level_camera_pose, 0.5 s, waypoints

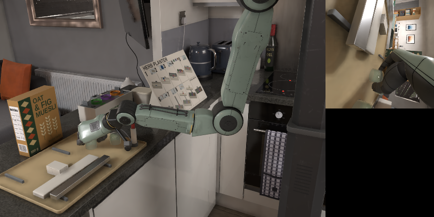R -311 568 1115, -26 64 72, -94 0 -34, 28, tips 20 23 149, 20 87 151, 8 52 89, -13 48 79. Base. Camera 603, -1 37 93, 100 4 0
R422642529474564572406500466028t500500500i500500500m500500500r500500500 B500500500

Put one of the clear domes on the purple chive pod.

R422642529474564572406500466010t500510498i501488498m500500496r500500496
